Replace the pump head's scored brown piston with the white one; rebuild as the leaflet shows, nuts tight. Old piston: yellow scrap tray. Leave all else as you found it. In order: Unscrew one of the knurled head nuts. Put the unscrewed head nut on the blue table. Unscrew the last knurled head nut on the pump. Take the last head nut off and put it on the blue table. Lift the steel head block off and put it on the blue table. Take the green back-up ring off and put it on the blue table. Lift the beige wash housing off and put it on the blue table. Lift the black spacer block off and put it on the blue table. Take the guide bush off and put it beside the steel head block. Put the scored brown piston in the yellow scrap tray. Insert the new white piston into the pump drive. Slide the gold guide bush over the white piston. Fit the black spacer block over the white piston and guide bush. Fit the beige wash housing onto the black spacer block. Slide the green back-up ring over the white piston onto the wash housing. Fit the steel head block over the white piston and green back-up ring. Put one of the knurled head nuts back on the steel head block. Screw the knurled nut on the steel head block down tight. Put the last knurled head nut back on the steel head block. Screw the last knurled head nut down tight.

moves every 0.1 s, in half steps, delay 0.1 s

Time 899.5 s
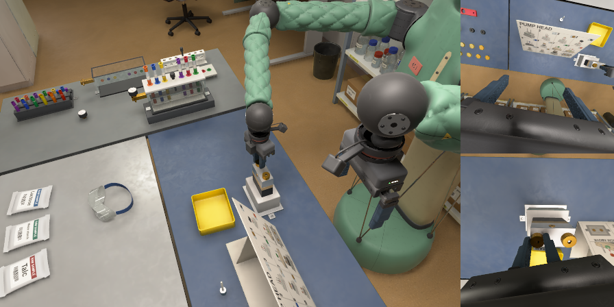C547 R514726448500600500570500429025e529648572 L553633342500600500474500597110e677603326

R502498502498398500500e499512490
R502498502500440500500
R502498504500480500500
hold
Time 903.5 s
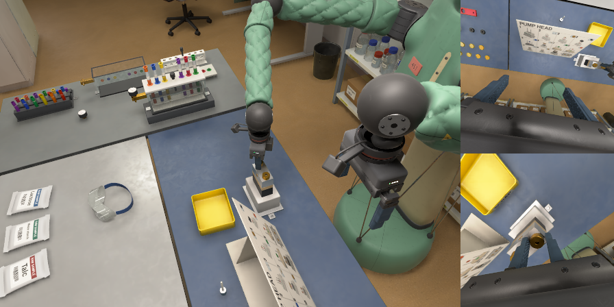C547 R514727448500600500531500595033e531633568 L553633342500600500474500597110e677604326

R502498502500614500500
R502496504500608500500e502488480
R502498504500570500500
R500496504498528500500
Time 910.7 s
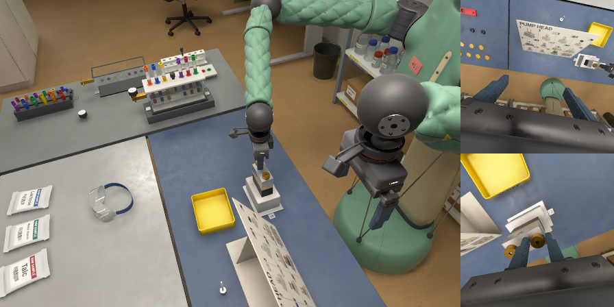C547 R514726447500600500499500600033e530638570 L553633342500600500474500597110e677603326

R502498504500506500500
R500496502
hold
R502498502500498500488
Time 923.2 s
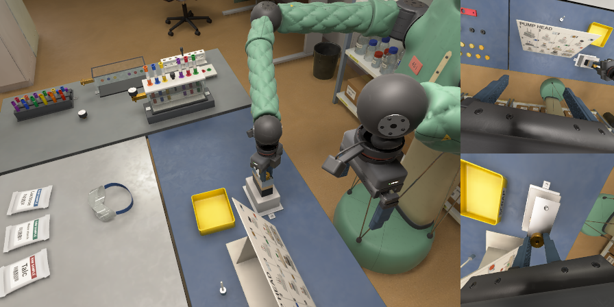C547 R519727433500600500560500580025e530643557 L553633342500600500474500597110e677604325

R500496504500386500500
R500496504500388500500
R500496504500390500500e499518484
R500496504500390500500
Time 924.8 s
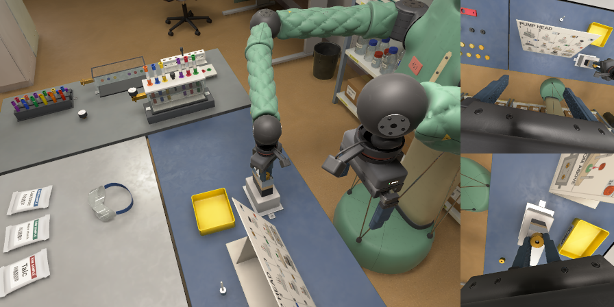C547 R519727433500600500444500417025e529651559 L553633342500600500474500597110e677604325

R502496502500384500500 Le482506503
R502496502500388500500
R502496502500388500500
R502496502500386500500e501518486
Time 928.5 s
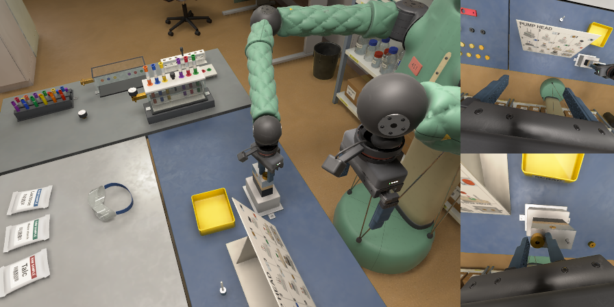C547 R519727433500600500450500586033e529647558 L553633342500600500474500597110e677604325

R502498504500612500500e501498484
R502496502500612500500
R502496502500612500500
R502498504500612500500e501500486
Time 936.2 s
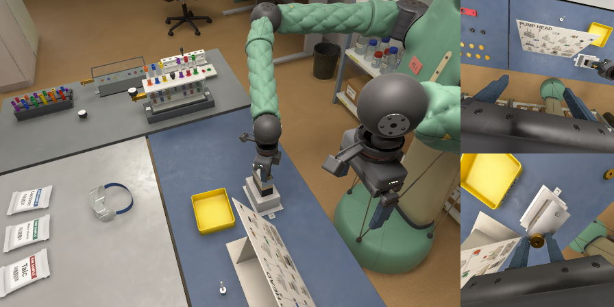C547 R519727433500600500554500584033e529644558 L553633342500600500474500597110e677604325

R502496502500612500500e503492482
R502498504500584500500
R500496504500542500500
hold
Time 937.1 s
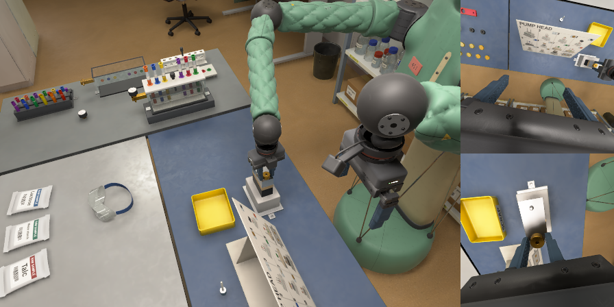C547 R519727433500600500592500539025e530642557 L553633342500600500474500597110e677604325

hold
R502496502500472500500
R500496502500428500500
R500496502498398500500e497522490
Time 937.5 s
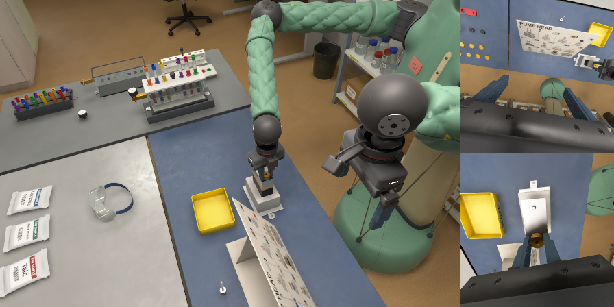C547 R519727433500600500586500550025e530642557 L553633342500600500474500597110e677604325

R500496502498386500500
R500496502500386500500e499518488
R500496502498384500500
R502496502498384500500e499518490
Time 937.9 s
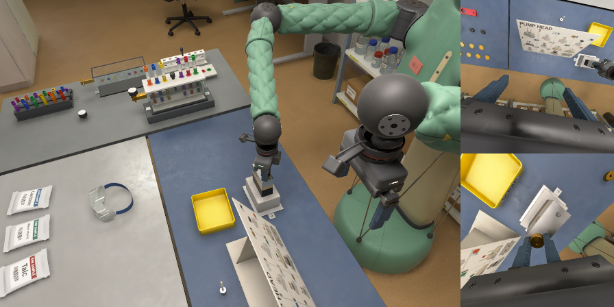C547 R519727433500600500525500597025e529645557 L553633342500600500474500597110e677604325

R502496502498386500500
R502496502498386500500
R502496502498386500500e499520488
R502496502498386500500
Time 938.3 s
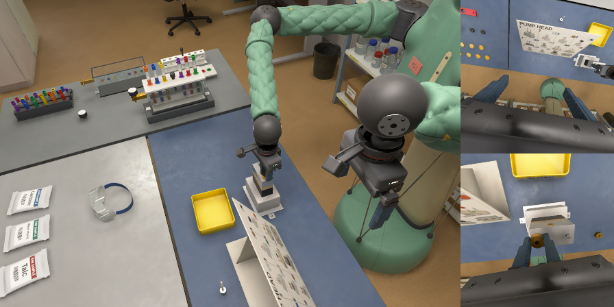C547 R519727433500600500448500585025e529647558 L553633342500600500474500597110e677604325

R502496502498386500500e499516488
R502496502498386500500
R502496502500386500500e499516490
R502496502500388500500
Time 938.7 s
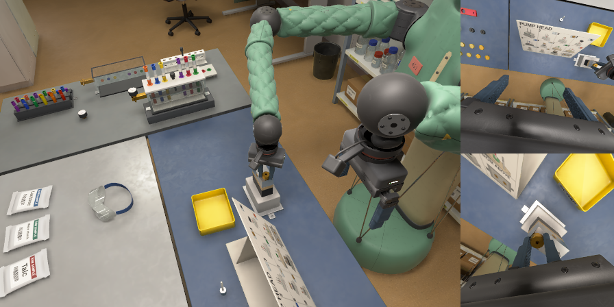C547 R519727433500600500403500522025e529648558 L553633342500600500474500597110e677604325

R502496502500386500500e499518492
R502496504500386500500
R502496504500386500500e499516490
R502496504500386500500
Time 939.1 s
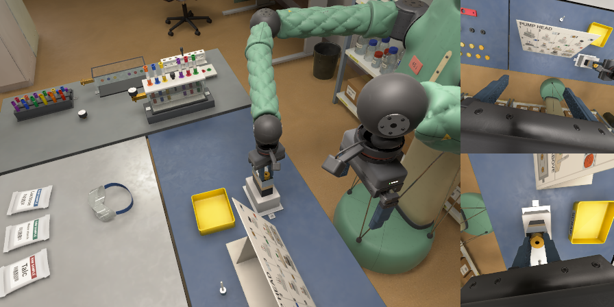C547 R519726433500600500416500445025e529650559 L553633342500600500474500597110e677604325

R502496504500388500500e501508484
R502496504500388500500
R502496504500386500500e499514486
R502496504500386500500 Le482494501
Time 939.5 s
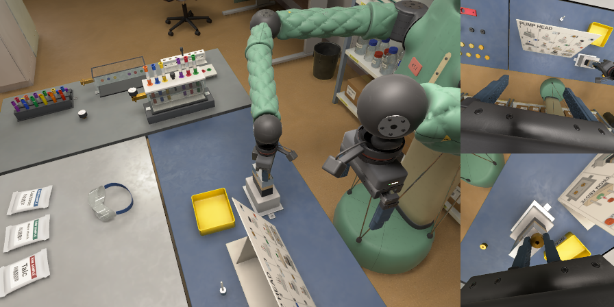C547 R519726433500600500481500402025e529651559 L553633342500600500474500597110e677605325

R502496504500388500500e501510486
R502496504500386500500 Le482510503
R502496504500386500500
R502496504500388500500
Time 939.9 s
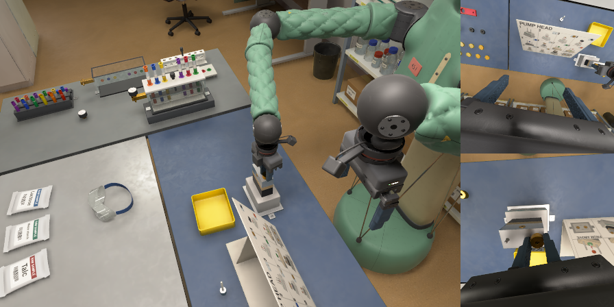C547 R519726433500600500557500418025e529652559 L553633342500600500474500597110e677605325

R502496504500386500500e499518486
R500496504500414500500 Le482498503
R502496504500456500500
hold
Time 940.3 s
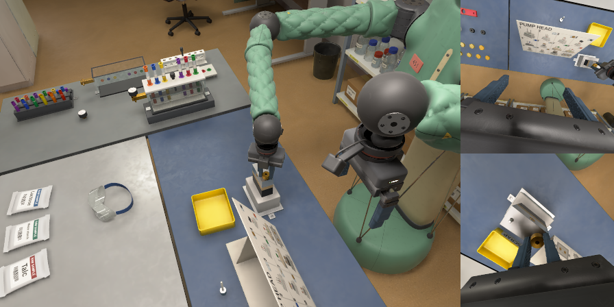C547 R519726433500600500596500472025e529653559 L553633342500600500474500597110e677602325

hold
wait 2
R502496504500500500510
R502496504500500500508
hold
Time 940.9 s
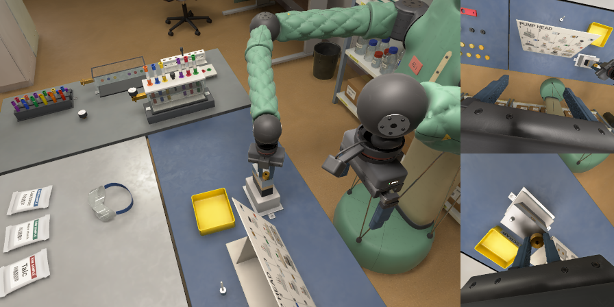C547 R519726433500600500596500474025e529654560 L553633342500600500474500597110e677604325

hold
R500496502500512500500e501498486
R500498502500550500500
R502496502500588500500
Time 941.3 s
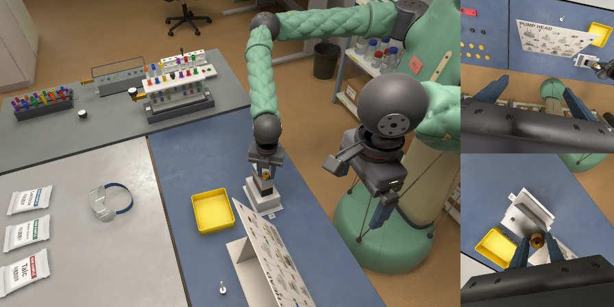C547 R519726434500600500596500471033e529654560 L553633342500600500474500597110e677604325

R502496502500610500500e501502484
R502496502500614500500
R500496502500614502500
R502496502500614500500e501504484
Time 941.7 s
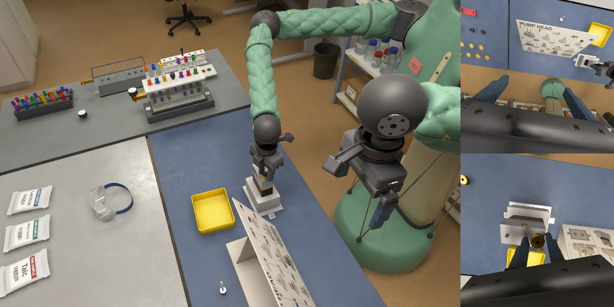C547 R519726433500600500556500417033e529652559 L553633342500600500474500597110e677604325

R502496502500612500500
R502498502500616500500
R502498502500614500500e499504486
R502498504500614500500
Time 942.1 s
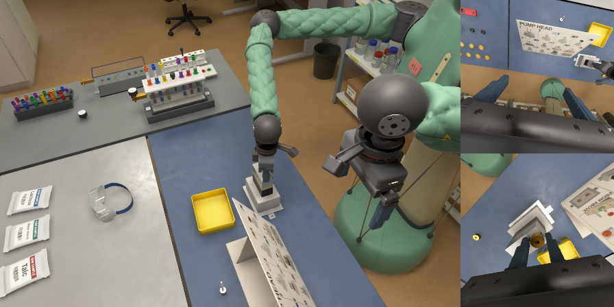C547 R519726433500600500479500402033e529652559 L553633342500600500474500597110e677605326

R502496504500610500500e501496484
R502502504500614500500
R500494502500614500500
R500494502500614500500e501500484
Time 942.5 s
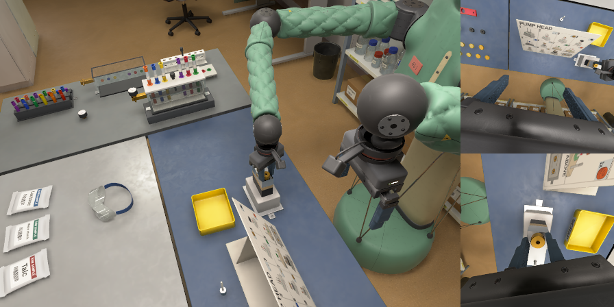C547 R519727434500600500415500447033e529650559 L553634342500600500474500597110e677604325

R502496502500614500500
R502496502500614500500e501498484
R502496502500614500500
R500496502498614500500e501498484
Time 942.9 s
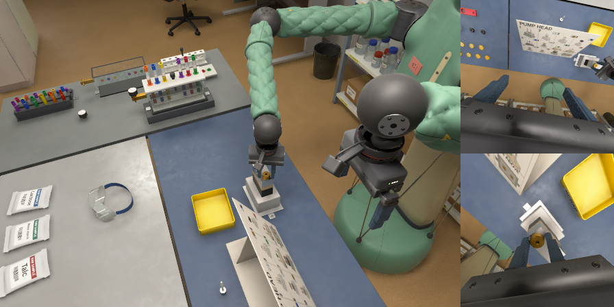C547 R519726433500600500403500523033e529649558 L553633342500600500474500597110e677604325

R502498504498614500500
R502496504500614500500
R502496502500612500500e501500482
R502498502500612500500
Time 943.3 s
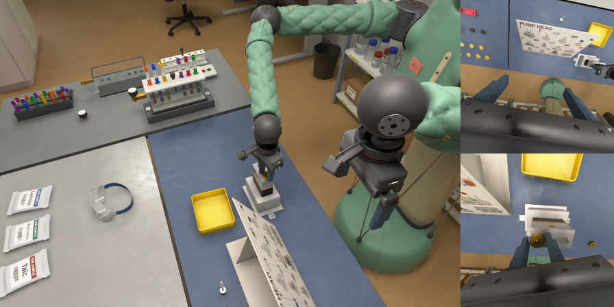C547 R519726434500600500450500587033e529647558 L553633342500600500474500597110e677604325

R502496502500614500500e501498484
R502498504500612500500
R500496502500612500500e501500488
R500498504498612500500e501498486
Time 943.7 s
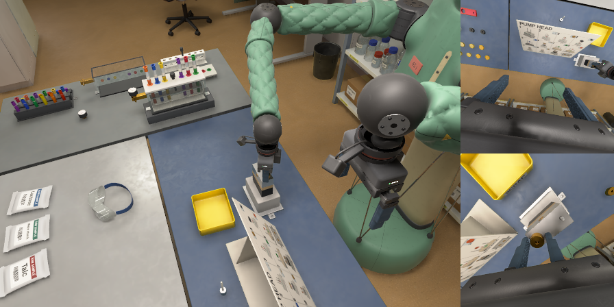C547 R519726433500600500528500596033e529645558 L553633342500600500474500597110e677604325

R500496502498614500500
R502496502500604500500e501500486
R502498502500564500500
R502496502500526500500
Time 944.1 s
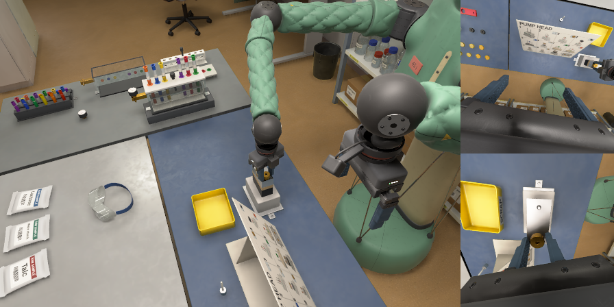C547 R519726433500600500586500550033e530643557 L553633342500600500474500597110e677604325

hold
hold
R500496504500500500488
hold
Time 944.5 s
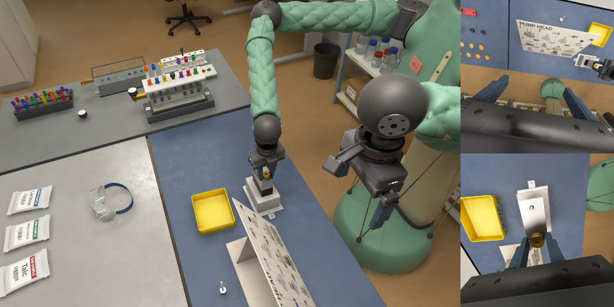C547 R519726433500600500592500540033e530642557 L553633342500600500474500597110e677604325

hold
hold
R502496502500490500500
R502496502500450500495e499514488
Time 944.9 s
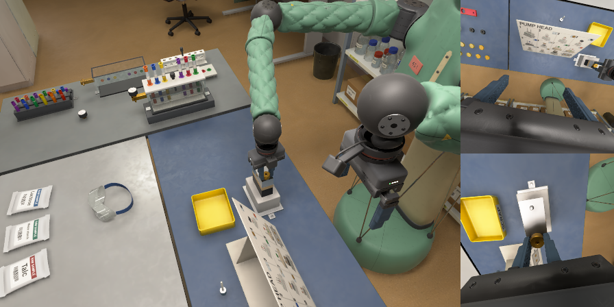C547 R519726433500600500591500542025e530643557 L553633342500600500474500597110e677604325

R502496502500412500500
R502496502500390500500e499520488
R502496504500386500500
R502496504500388500500e499520488
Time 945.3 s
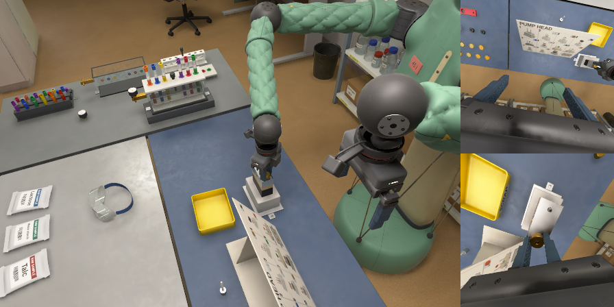C547 R519726433500600500552500585025e529644558 L553633342500600500474500597110e677604325

R502496504500386500500
R502496504500388500500e499518488
R502496504500388500500
R502496504500386500500e499518488
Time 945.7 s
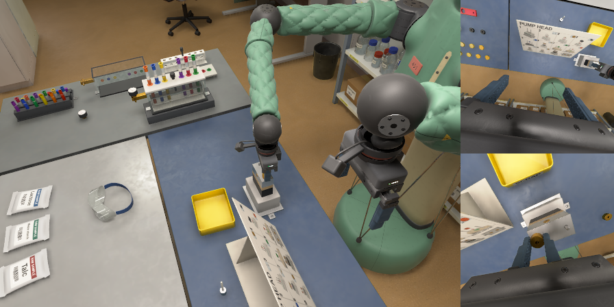C547 R519726433500600500465500594025e529647558 L553633342500600500474500597110e677604325

R502496504500388500500
R502496504500388500500e499518490
R502496504500386500500e499518490
R502496504500386500500e499516490
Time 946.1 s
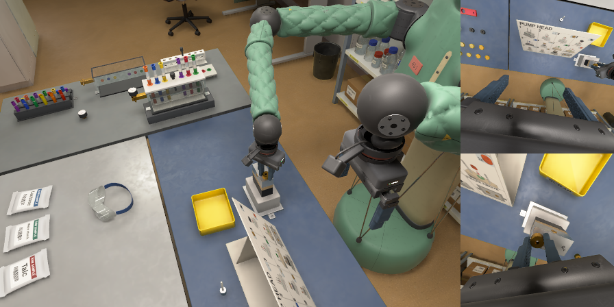C547 R519726433500600500409500541025e529649559 L553633342500600500474500597110e677603325

R502496504500386500500e501514488
R500496504500388500500
R500496504500386500500e499516488
R500496504500386500500
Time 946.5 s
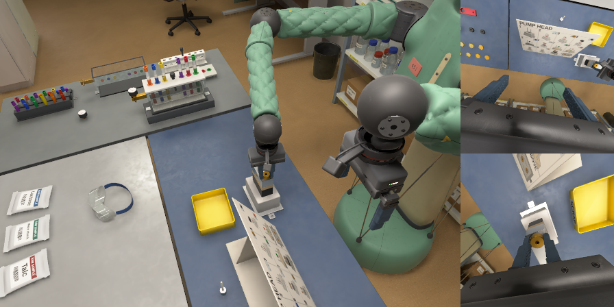C547 R519726433500600500404500473025e529650559 L553633342500600500474500597110e677605325

R500496504500386500500e501512488
R500496504500388500500
R500496504500386500500e499514488
R500496504500388500500
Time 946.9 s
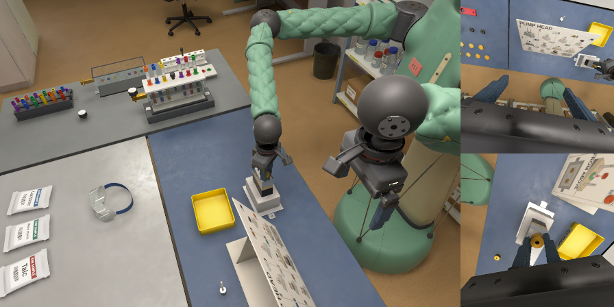C547 R519726433500600500453500412025e529651559 L553633342500600500474500597110e677605325

R500496504500386500500e501510486
R500496504500388500500
R500496502500384500500e499514486
R500496502500388500500
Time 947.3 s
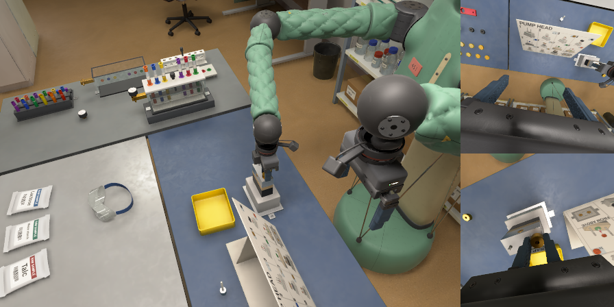C547 R519726433500600500540500408025e529653559 L553633342500600500474500597110e677604325

R500496502500388500500e501510486
R500496502500388500500
R500496502500398500500e501508486
R500496502500436500500
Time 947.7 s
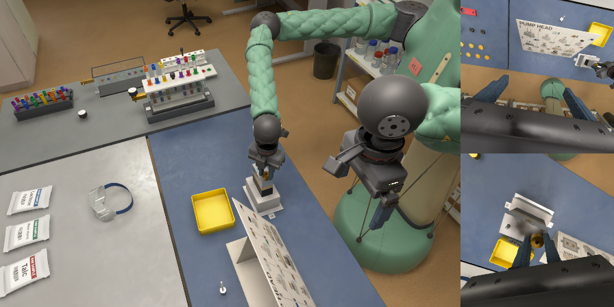C547 R519726433500600500589500455025e529654559 L553633342500600500474500597110e677605325

R500496502500476500500
hold
hold
R500496502500500500510
R500496502500500500508
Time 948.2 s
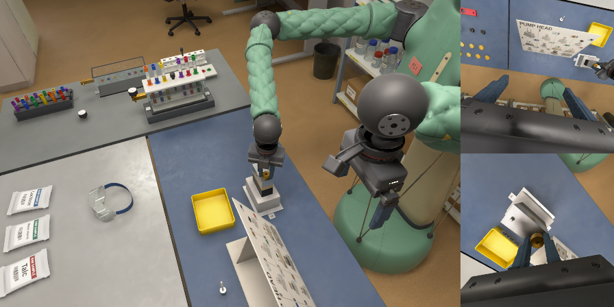C547 R519726433500600500596500473025e529653559 L553633342500600500474500597110e677604325

hold
hold
R502498502500512500500
R504498502500550502500
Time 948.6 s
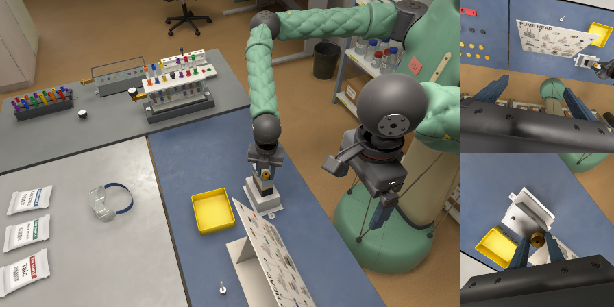C547 R519726433500600500596500473033e529653559 L553633342500600500474500597110e677604325

R504496504500590502500
R502496504500614500500e499504488
R500498504498616500500 Le482496501
R502496502498616500500e501498484
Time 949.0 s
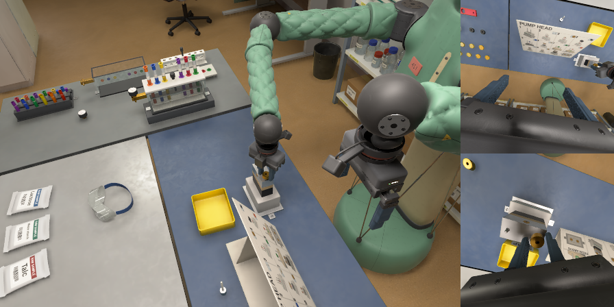C547 R519726433500600500561500421033e529652559 L553633342500600500474500597110e677603325

R502502502500614500500
R500492500500616500500e501498484
R502498504500616500500e501504486
R502496504500618500500
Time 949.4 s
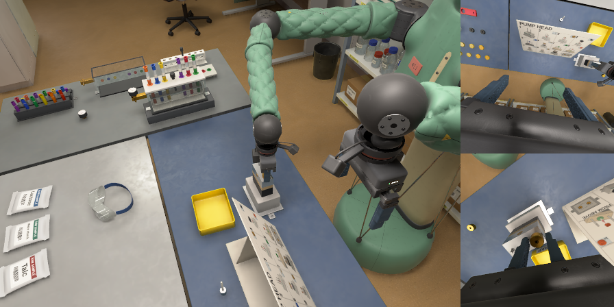C547 R519726433500600500495500400033e529652559 L553633342500600500474500597110e677604325

R502498504500616500500e499506486
R500494502498616500500
R502498502498616500500e501498484
R504502504500616500500
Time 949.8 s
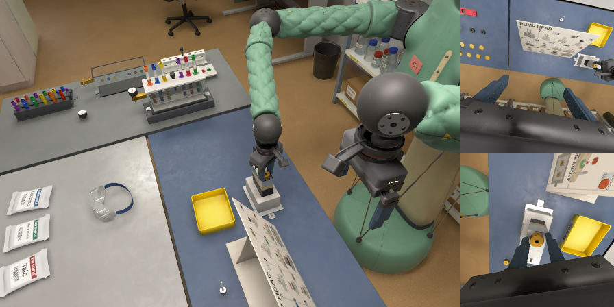C547 R519726433500600500417499445033e529650559 L553633342500600500474500597110e677604325

R502494502500616500500e501502486
R500492502500618500500
R500498504500618500500e501498482
R502498504500618500500
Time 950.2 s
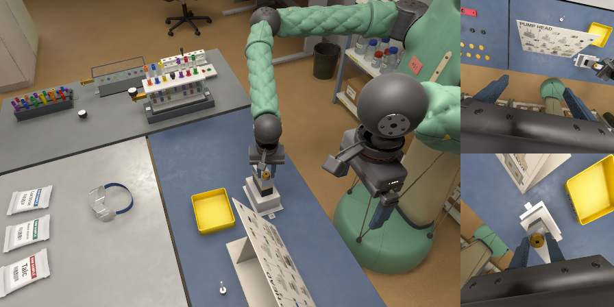C547 R519726433499600500401499513033e529649559 L553633342500600500474500597110e677604325

R502494502498616500500e501498484
R502498502498618500500
R502498502498614500500e501500484
R502498502500616500500
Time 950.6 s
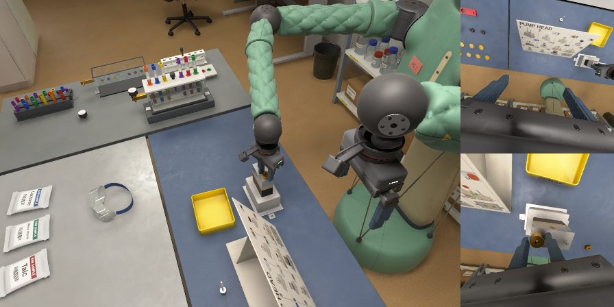C547 R519726433500600500451500587033e529647558 L553633342500600500474500597110e677604325

R502494502500606500500e501500484
R502496504500566500500
hold
hold
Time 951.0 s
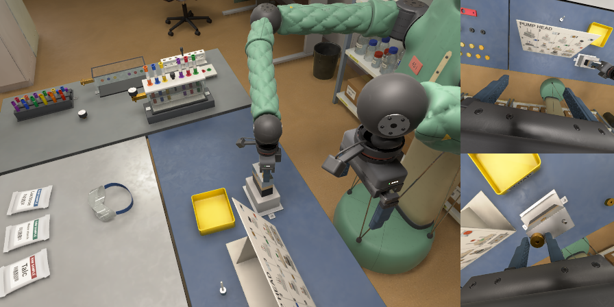C547 R519726433500600500508500600033e529645558 L553633342500600500474500597110e677604325

R500496502498500500500
hold
hold
R502498502500500500488
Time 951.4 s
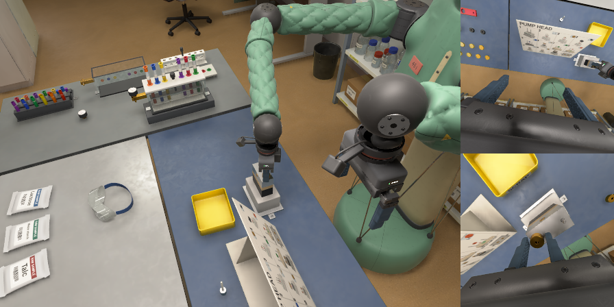C547 R519726433500600500510500600033e529646558 L553633342500600500474500597110e677604325

hold
hold
hold
R502496504500490500500
